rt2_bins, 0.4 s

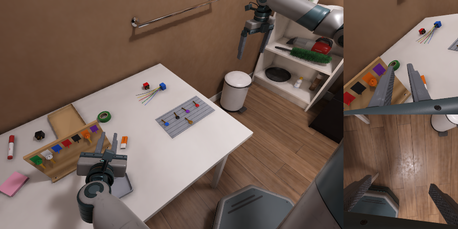R 689 -209 164, 0 0 -100, 0 -100 0, 128. L 474 565 147, 93 -15 -32, -27 -89 -36, 29. Base. Camera 46 458 655, 64 -20 -74, -37 -93 -6

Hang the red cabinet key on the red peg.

0 128 128 128 128 128 128 0 140 84 127 162 143 77 197 128 128 128
